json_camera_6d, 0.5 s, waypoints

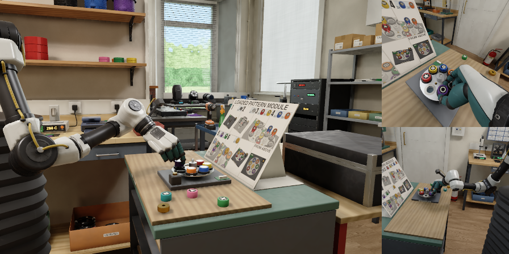R -41 110 931, 38 80 47, 67 11 -74, 14, tips 15 26 124, 15 66 125, 7 44 63, -10 42 56, -22 42 51. Base. Camera 317, 1 -99 -14
{"arm": {"position": [-0.041, 0.110, 0.931], "rotation": [0.642, -0.590, 0.489, 0.666, 0.114, -0.737], "gripper": 0.014, "thumb": [0.015, 0.026, 0.124], "index": [0.015, 0.066, 0.125], "middle": [0.007, 0.044, 0.063], "ring": [-0.010, 0.042, 0.056], "little": [-0.022, 0.042, 0.051]}, "base": [0.000, 0.000, 0.000]}

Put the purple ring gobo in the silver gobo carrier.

{"arm": {"position": [-0.041, 0.117, 0.931], "rotation": [0.642, -0.591, 0.489, 0.666, 0.114, -0.737], "gripper": 0.000, "thumb": [0.016, 0.033, 0.123], "index": [0.016, 0.059, 0.124], "middle": [0.007, 0.045, 0.063], "ring": [-0.011, 0.042, 0.056], "little": [-0.021, 0.041, 0.052]}, "base": [0.000, 0.000, 0.000]}
